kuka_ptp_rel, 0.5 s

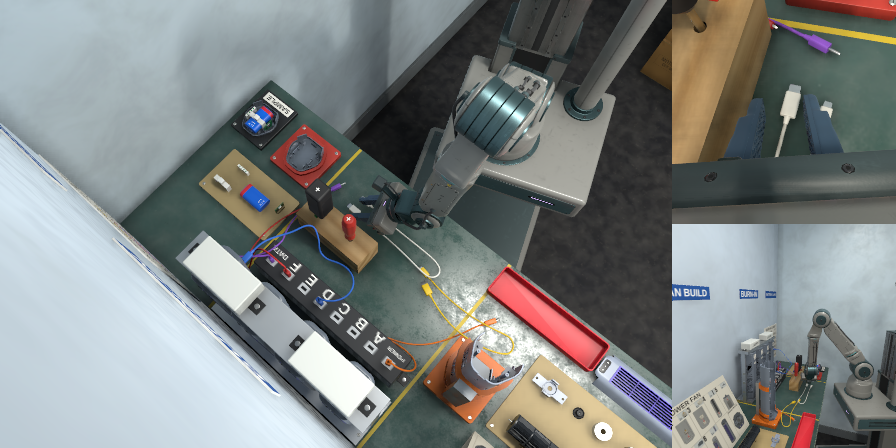R joints 7 35 -12 144 -106 37 2, 333 -250 47, -2 -70 -72, -100 4 -1, 32. Torso joints 464. Camera 804 -52 1351, -30 -17 -94, -37 93 -5

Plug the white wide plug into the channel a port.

PTP_REL {A1 0.45, A2 0.88, A3 0.03, A4 -0.23, A5 -0.90, A6 0.09, A7 1.07}
GRIP(29.0)
